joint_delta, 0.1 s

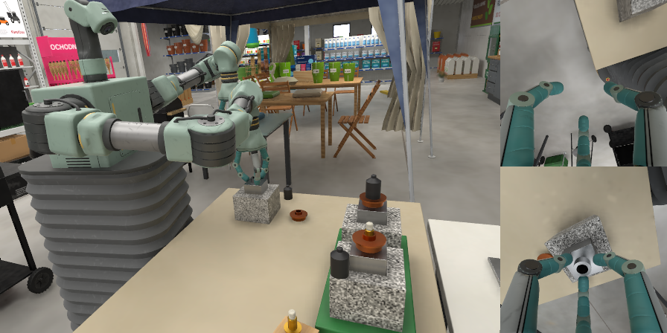R joints 83 4 -80 98 -142 126 115, 433 65 122, 3 0 -100, -39 92 -1, 37, tips 0 -28 146, 22 12 146, -23 13 146. L joints 118 69 -96 134 -110 120 -64, 323 308 234, 0 0 -100, 0 -100 0, 69, tips 0 43 147, 37 -22 147, -37 -21 147. Torso joints 390. Base. Camera 620 -831 476, -20 92 -33, 98 19 -8

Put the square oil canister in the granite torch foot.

R506501503501504504499505t500499500i504503501m499501500 L500500500500500500500501t500500500i501501500m500500500 B500500500
